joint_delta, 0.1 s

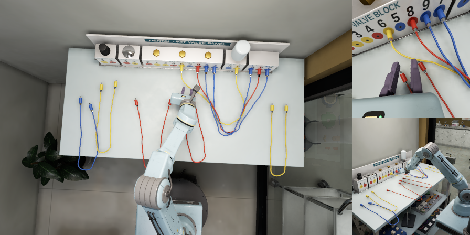R joints -26 41 -37 103 122 17 70, 719 -14 88, 77 -10 -64, -14 -99 -2, 25. Torso joints 539. Base. Camera 494 35 1264, 9 1 -100, 5 -100 0

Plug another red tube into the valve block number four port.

R373507404571609503469500 B500500500
